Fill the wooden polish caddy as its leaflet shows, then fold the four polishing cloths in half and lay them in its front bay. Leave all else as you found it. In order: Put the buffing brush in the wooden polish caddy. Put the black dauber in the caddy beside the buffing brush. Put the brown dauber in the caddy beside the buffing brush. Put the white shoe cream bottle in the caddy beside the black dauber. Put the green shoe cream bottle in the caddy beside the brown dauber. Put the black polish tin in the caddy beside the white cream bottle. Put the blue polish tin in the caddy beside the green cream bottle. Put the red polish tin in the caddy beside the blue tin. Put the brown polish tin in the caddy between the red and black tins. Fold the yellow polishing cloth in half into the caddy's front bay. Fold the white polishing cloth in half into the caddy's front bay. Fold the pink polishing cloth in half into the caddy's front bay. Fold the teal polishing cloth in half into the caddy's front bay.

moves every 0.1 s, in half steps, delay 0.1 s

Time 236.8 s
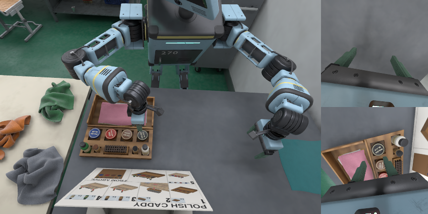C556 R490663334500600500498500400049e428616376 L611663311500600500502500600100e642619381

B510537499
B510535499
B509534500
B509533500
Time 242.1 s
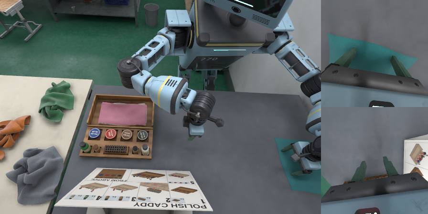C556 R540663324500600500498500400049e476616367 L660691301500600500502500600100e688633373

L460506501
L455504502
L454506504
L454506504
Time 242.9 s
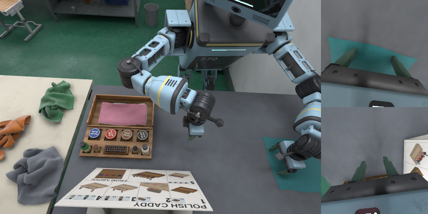C556 R540663324500600500498500400049e476616367 L644691302501600500501500600100e681635369

L453506503
L454506504
L454506504
L454506504
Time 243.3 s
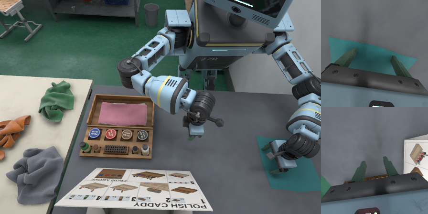C556 R540663324500600500498500400049e476616367 L635691303500600500502500600100e676635368

L453506503
L455506502
L454506504
L454506504
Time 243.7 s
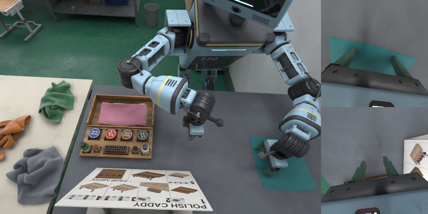C556 R540663324500600500498500400049e476616367 L626691303501600500502500600100e670636366

L453506503
L453506503
L454506504
L453506503
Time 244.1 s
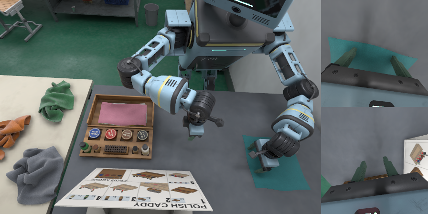C556 R540663324500600500498500400049e476616367 L617691304501600500502500600100e664636365

L453506503
L454506504
L454504504
L453504503
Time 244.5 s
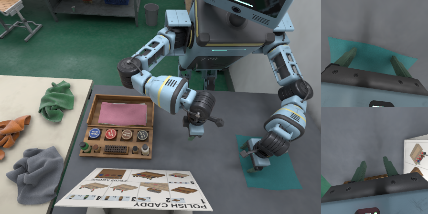C556 R540663324500600500498500400049e476616367 L608691304501600500501500600100e657636364

L453506503
L454506504
L454506504
L457504502
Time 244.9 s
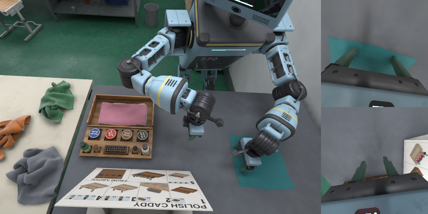C556 R540663324500600500498500400049e476616367 L600691305501600500501500600100e649635363

L463506502498500499500
L472506501
L480506502499500502500
L487506502
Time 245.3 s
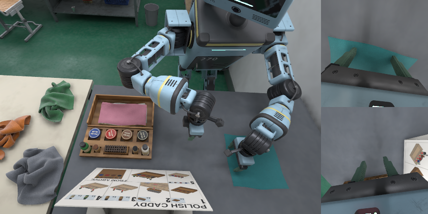C556 R540663324500600500498500400049e476616367 L594691305501600500502500600100e644635363

hold
hold
hold
L496498501500500500497
R500502500 L496490501500500500493
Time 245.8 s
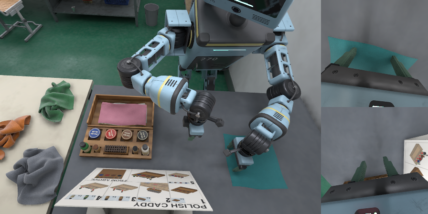C556 R540663324500600500498500400049e476616367 L594691305501600500502500600098e644635363

R501504498 L498476499
R503504499 L500462500499500502497
R509506497 L504452501
R519508494 L514454503499500502494
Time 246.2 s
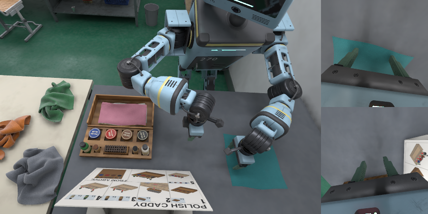C556 R540663324500600500498500400049e477617367 L593685305500600500502500600090e645632363

R538512487 L534468501
R557514481 L553480499500500500493
R573514478 L565488501
R578516476 L571494501500500500494
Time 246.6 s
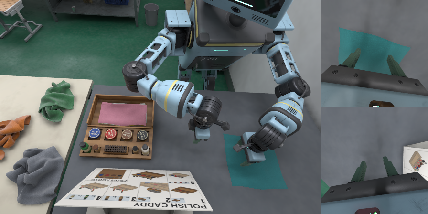C556 R550666321500600500498500400049e486618361 L602678305500600499502501600077e656631363

R580518474 L574496500e563496506
R580518474e577500473 L574494500500500500493
R578516476 L573492501
R578514476 L571496501502500501494
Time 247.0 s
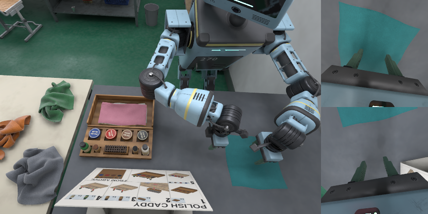C556 R568670315500600500498500400049e504619355 L618677305500600499502501600064e670630365

R578516476 L571496501
R578516474 L571494501500500500494
R574516474 L570494500
R566514478 L563496500
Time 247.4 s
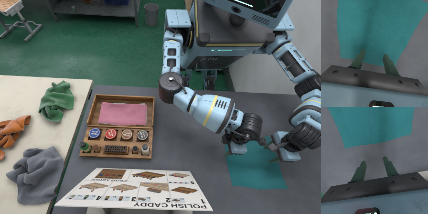C556 R585673310500600501498501400049e523621352 L634676305499600499502501600052e680631368

R549510485 L544498500
R530506491 L525498500
R512502496 L511498499
hold
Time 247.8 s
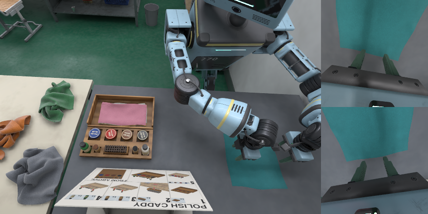C556 R594675307500600500498500400049e532622353 L643675305499600500502500600052e684631370

R500500500 L500500500
hold
R500502500
R500506500 L501506498
R501514498 L501514498
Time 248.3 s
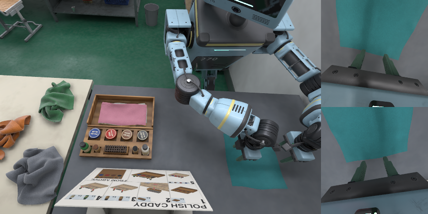C556 R594676307500600500498500400049e532622353 L643676305499600500502500600052e684631370

R503526499500502500500e504508501 L504526495501502498500
R504536499500504500500e506514502 L506536494501504498500
R504540499500504500500e506516502 L506542494501504498500
R503542499500504500500 L504542495500504500500
